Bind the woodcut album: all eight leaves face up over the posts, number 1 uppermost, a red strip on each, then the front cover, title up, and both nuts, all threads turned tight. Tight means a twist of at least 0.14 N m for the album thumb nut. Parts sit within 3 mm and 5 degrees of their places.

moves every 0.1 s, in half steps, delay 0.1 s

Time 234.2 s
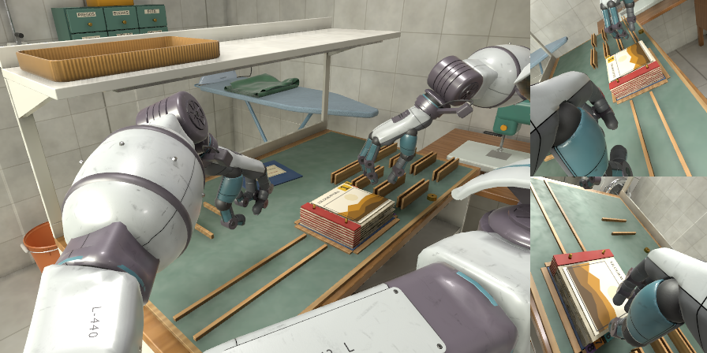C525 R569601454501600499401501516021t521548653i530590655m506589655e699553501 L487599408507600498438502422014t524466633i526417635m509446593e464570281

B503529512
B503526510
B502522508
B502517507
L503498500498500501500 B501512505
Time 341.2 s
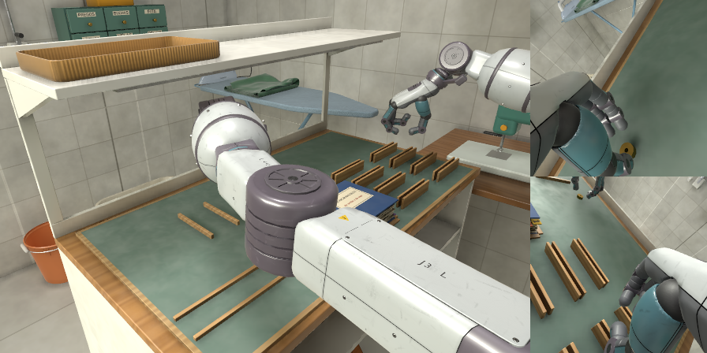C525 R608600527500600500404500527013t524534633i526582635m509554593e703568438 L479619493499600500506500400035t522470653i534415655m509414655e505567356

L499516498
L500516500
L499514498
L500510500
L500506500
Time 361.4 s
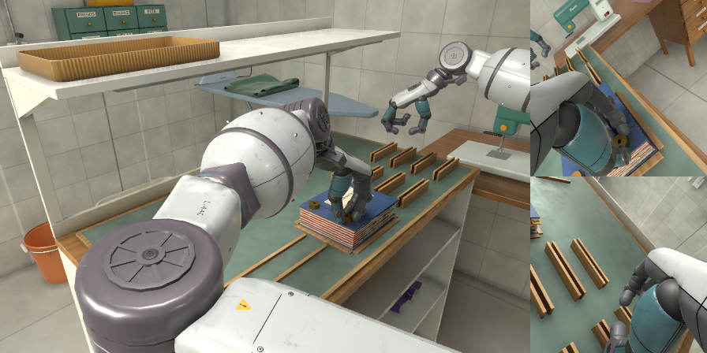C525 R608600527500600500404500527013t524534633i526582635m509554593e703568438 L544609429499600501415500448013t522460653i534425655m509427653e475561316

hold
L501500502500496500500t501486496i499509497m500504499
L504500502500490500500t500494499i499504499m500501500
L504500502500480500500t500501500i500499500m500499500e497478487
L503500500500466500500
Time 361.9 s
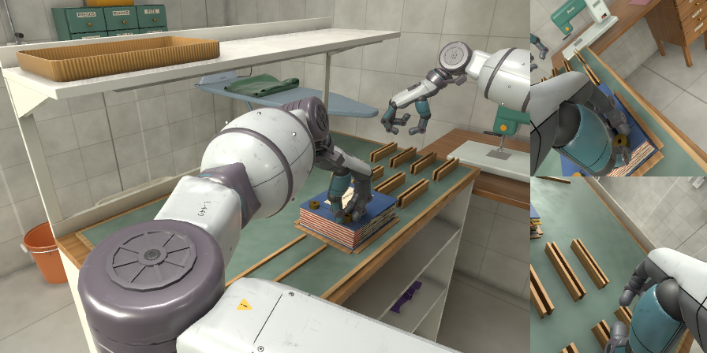C525 R608600527500600500404500527013t524534633i526582635m509554593e703568438 L544609430499600500416499445014t522461654i534426655m509427654e475560315

L501500502500450500500i500498500m500499500
L502500499500438500500t501499500m500499500
L503498497502432499500t501501500i500497500m500497500e499442472
L503498497502430499500t501504499i500493500m500493500
L503498497502432499500t501504499i500494500
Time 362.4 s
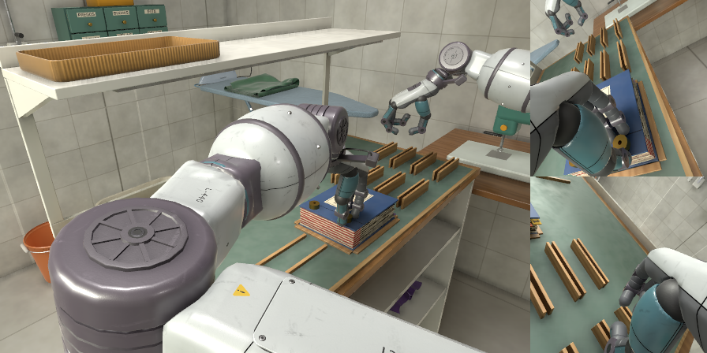C525 R608600527500600500404500527013t524534633i526582635m509554593e703568438 L544609429499600499454499411020t521464654i534422655m509424654e474547308

L502500499501432502500m500495501e504490505
L500500500501426502500t500501500e500530518
L499500498501420502500e508534536
L499502498500414500500t500499500
L503496500501406502500e537476566
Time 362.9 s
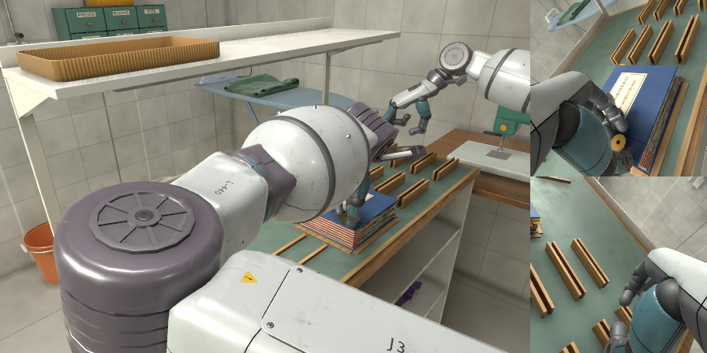C525 R608601527501600500404501527013t524534633i526582635m509554593e703568439 L544609429500600499513499401029t522467653i534417655m509418654e475550312

L504500499500400503500e552468584
L504498502498398504500e563466594
L501504502497396503500
L501502502497396503500e581448589
L502502499497394503500e598412582
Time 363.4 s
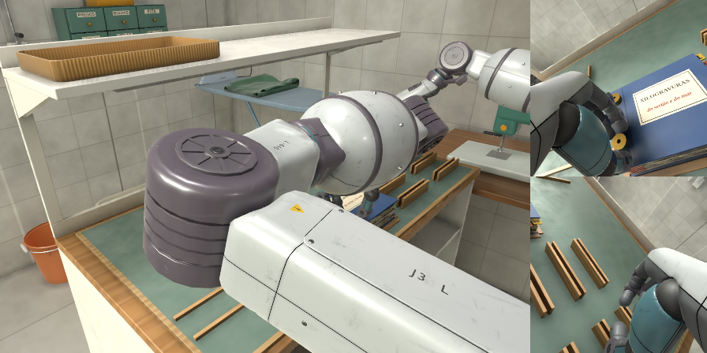C525 R608600527500600500404500527013t524534633i526582635m509554593e703568438 L545609429501600500590499457028t522466653i534417655m509418654e491541336

L503498497495394504500e606398569
L503498497495394504500e605416562
L500498500497394503500e584458557
L498498501498410501500
L497500500497450500500
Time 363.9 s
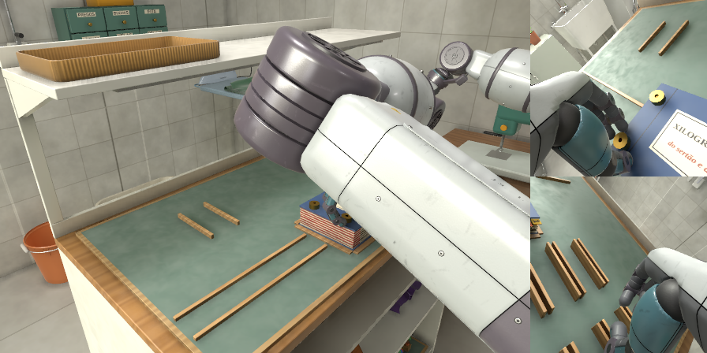C525 R609600527500600500404500527013t524534633i526582635m509554593e703568438 L545609429499600501591501541028t522466653i534417655m509418654e511525348

hold
hold
hold
hold
hold
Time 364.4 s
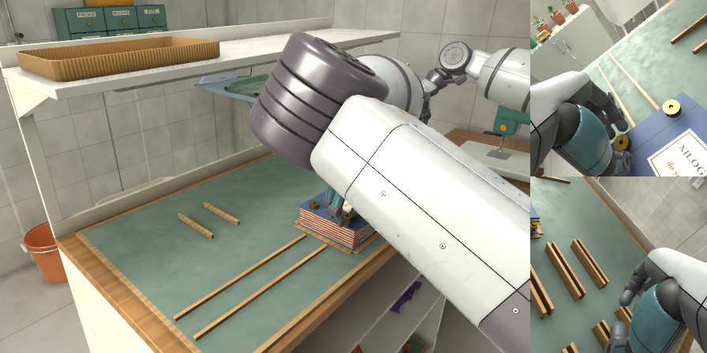C525 R608600527500600500404500527013t524534633i526582635m509554593e703567438 L544609429499600499580501560028t522466653i534417655m509418654e513527351

L498502501
hold
hold
L502500499500506500500i500502500m500501500
L502500499500512500500t500496500i500505500m500504500
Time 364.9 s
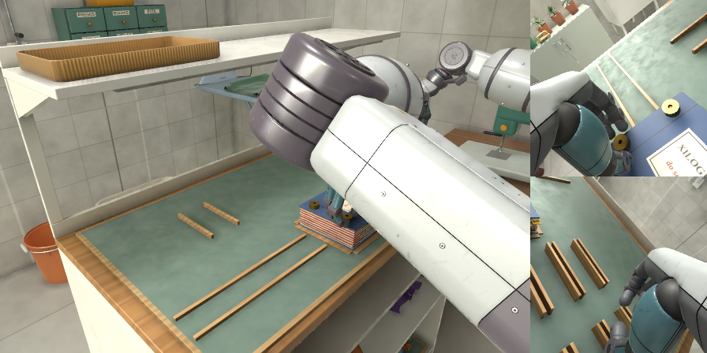C525 R608600527500600500404500527013t524534633i526582635m509554593e703567438 L544609429499600499581501559028t522466653i534417655m509418654e513527351

L500500500500524500500t500493500i500506500m500505500e496488490
L500500500500538500500t500490500i500506500m500505500
L500498500500564500500t499497500i500506500m500505500
L502500499500588500500t499502500i500501500m500505500e461478452
L500500497500602500500t500496499i499504499m500502499
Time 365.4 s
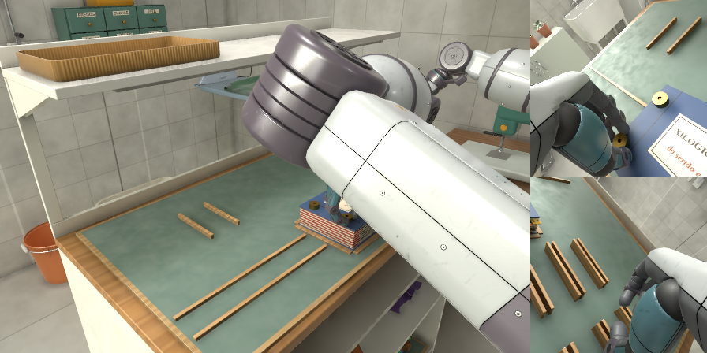C525 R608600527500600500404500527013t524534633i526582635m509554593e703568438 L544609429499600499597501524017t522461654i534423656m509424655e508523345

L502500499502604499500t501488497i498506498m500503498e437486425
L500500500502606499500t502482495i498509497m500504497
L500500500502606499500i498510497e409546415
L500500500500604497500t502484495i499511496m500506497
L498500501502602496500m500507497
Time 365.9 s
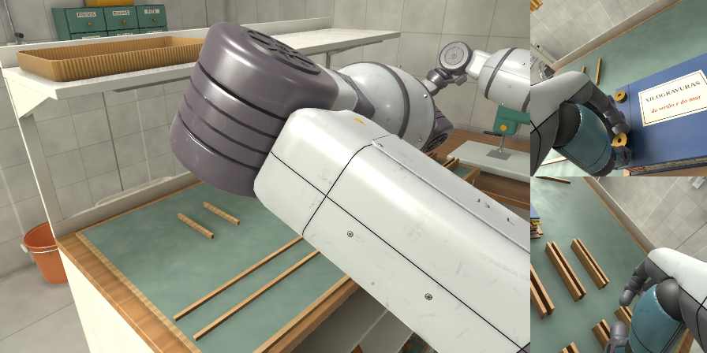C525 R608600527500600500404500527013t524534633i526582635m509554593e703568438 L544609429498600498582501442015t521459653i534423655m509425654e494525329

L500500503502598499500e437540419
L501498502502592499500t503484495i498510497m500506498
L501498502500584497500e463532445
L500500503502576496500
L501500504500570497500
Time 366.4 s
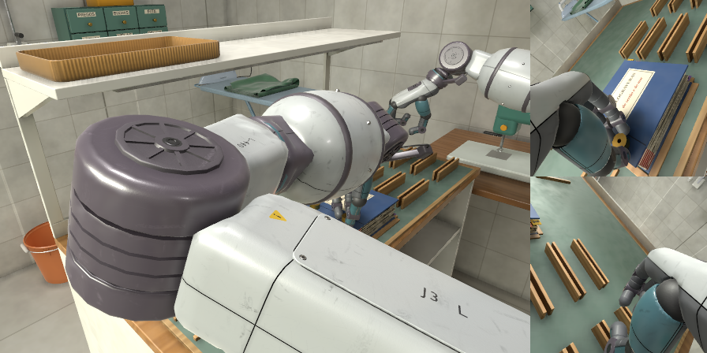C525 R608600527500600500404500527013t524534633i526582635m509554593e703568438 L544609429498600499509499400014t520460653i534424655m509425654e479536311

L501500502500568497500
L501500502500568500500e487542498
L500500503500566500500
L503500503499568498500
L503502503499572498500
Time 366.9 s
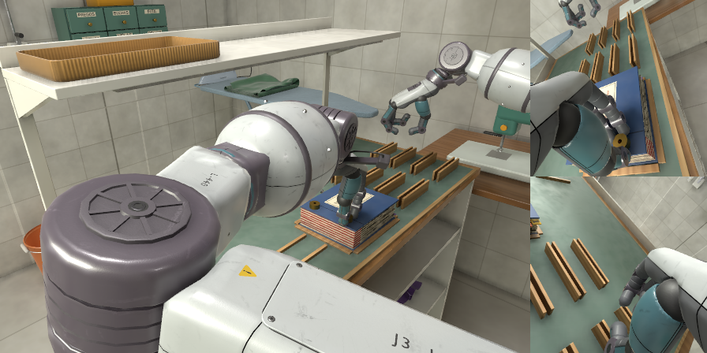C525 R608600527500600500404500527013t524534633i526582635m509554593e703568438 L544609429498600500449499414014t521461653i534425655m509427654e474547309

L501502502497574500500e511552546
L501502502497554500500t503482495
hold
hold
hold
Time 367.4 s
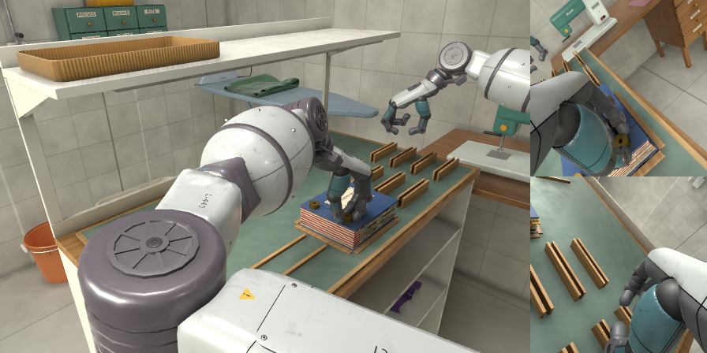C525 R608600527500600500404500527013t524534633i526582635m509554593e703568438 L544609430500600501414500449014t523461653i534424655m509428653e475559316

L503502500498496501500t502484495i498509497m500503499
L503502500498492501500t501493498i499504499m500501499
L503500500500480500500t501500500i500499500m500499500
L503498500500466500500t500501500e494472478
L502498499500450500500i500498500m500499500
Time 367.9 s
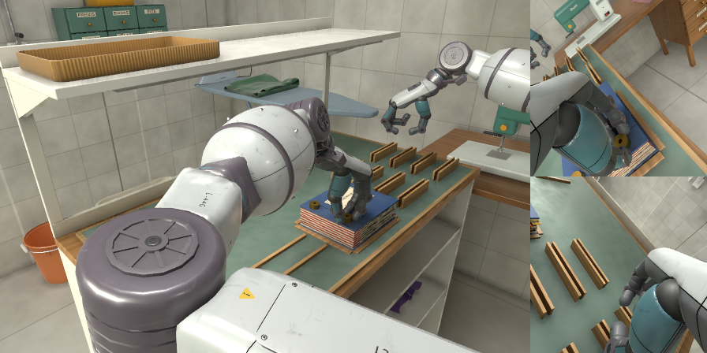C525 R608600527500600500404500527013t524534633i526582635m509554593e703568438 L544609430499600500420500440017t522463653i534424655m509426654e475556314

L503498497500436500500t501499500m500499500
L505498496500430500500t501500500i500498500m500498500e503434473
L503496497500430500500t501504499i500494500m500493500
L502498499500432500500t500504499i500495500
L500500497500432500500t499504499m500494501e507478502
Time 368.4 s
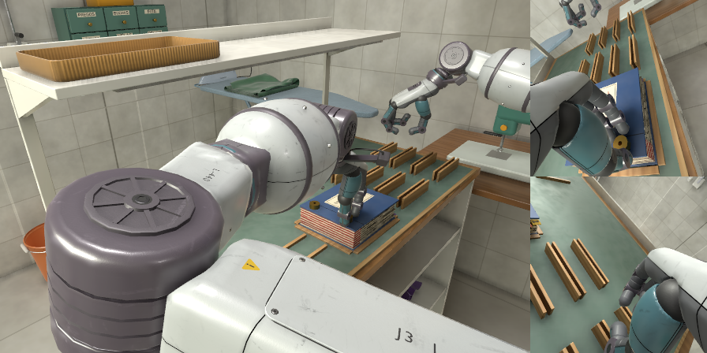C525 R608600527500600500404500527013t524534633i526582635m509554593e703568438 L544609429499600499460499408022t522465654i534421655m509424653e475543308

L500500497501426502500t499501500e502526520
L499500498501418502500t499499501e502558538
L498500501501412502500e511556555
L500500500501406502500t500499500
L503498500500400503500e547480581
